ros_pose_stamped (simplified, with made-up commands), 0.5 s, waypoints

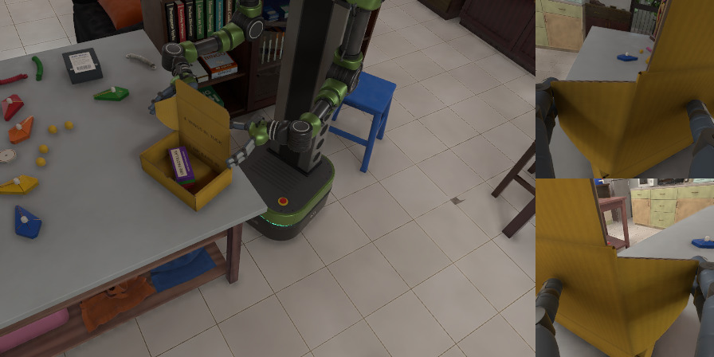R 555 -99 938, 85 49 -19, 49 -87 -3, 126, tips 0 -75 145, 12 73 147, -12 73 146. L 555 109 940, 85 -48 -20, -48 -87 9, 126, tips 0 75 145, 12 -73 147, -12 -74 146. Base. Camera 1224 708 1886, -54 -34 -77, -62 78 9
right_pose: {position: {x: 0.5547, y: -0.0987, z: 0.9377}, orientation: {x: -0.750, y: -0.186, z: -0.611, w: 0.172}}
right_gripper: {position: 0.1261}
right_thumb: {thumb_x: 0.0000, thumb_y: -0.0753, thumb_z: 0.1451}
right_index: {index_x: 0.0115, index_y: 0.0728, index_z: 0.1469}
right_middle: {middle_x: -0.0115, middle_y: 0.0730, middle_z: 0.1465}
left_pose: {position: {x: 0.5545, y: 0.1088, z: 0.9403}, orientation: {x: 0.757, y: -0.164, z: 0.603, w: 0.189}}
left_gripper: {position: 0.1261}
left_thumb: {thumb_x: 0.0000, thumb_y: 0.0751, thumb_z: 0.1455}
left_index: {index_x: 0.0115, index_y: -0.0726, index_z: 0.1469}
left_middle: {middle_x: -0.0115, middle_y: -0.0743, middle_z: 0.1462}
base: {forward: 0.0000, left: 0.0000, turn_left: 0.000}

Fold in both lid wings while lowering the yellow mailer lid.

right_pose: {position: {x: 0.5624, y: -0.0550, z: 0.9401}, orientation: {x: -0.695, y: -0.246, z: -0.626, w: 0.256}}
right_gripper: {position: 0.1257}
right_index: {index_x: 0.0115, index_y: 0.0682, index_z: 0.1487}
right_middle: {middle_x: -0.0115, middle_y: 0.0694, middle_z: 0.1479}
left_pose: {position: {x: 0.5636, y: 0.0659, z: 0.9512}, orientation: {x: 0.713, y: -0.179, z: 0.600, w: 0.315}}
left_gripper: {position: 0.1257}
left_thumb: {thumb_x: 0.0000, thumb_y: 0.0749, thumb_z: 0.1456}
left_index: {index_x: 0.0115, index_y: -0.0690, index_z: 0.1489}
left_middle: {middle_x: -0.0115, middle_y: -0.0690, middle_z: 0.1484}
